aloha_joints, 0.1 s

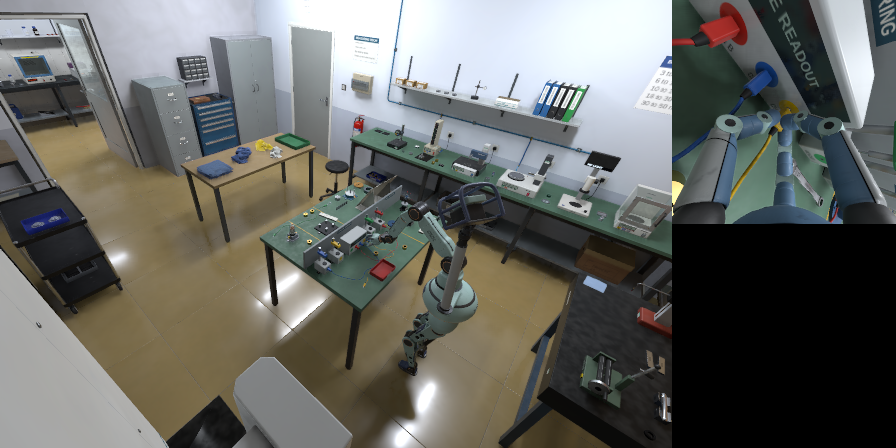R joints 10 44 111 -7 -32 64, 637 -103 57, 78 -8 -62, 22 -89 40, 5, tips 0 -13 145, 4 2 141, -11 8 145. Torso joints 308. Base. Camera -149 1499 1551, 45 -66 -61, -80 -59 5
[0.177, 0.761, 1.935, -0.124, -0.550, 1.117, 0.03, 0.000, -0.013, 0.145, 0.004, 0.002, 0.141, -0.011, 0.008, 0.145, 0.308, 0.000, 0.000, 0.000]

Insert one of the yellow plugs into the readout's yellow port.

[0.177, 0.764, 1.929, -0.124, -0.551, 1.117, 0.00, 0.000, 0.001, 0.138, -0.002, -0.001, 0.137, 0.004, -0.007, 0.133, 0.308, 0.000, 0.000, 0.000]
